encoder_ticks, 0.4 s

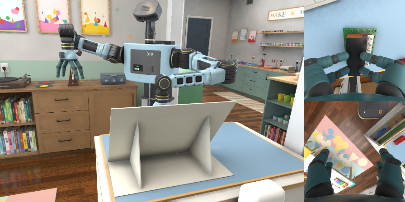R joints 124 65 -107 110 -72 98 135, 425 -281 273, 0 0 -100, 0 100 0, 112, tips 19 -66 131, 19 66 131, -19 66 131, -19 -66 131. L joints 75 63 -89 121 -102 83 -4, 399 226 69, 0 0 -100, 46 -89 0, 20, tips 19 18 108, 19 -18 108, -19 -18 108, -19 18 108. Torso joints 711. Base. Camera 1247 550 460, -88 -39 -27, -41 91 3
3463,2782,826,3303,1232,3164,3582,112,19,-66,131,19,66,131,-19,66,131,-19,-66,131,2906,2767,1034,3421,886,2989,2000,20,19,18,108,19,-18,108,-19,-18,108,-19,18,108,711,0,0,2048

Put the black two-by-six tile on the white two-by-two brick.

3460,2775,825,3293,1232,3163,3579,112,19,-66,131,19,66,131,-19,66,131,-19,-66,131,2896,2730,1017,3389,869,3009,2010,5,19,15,107,19,-13,106,-19,-13,106,-19,13,106,710,0,0,2048
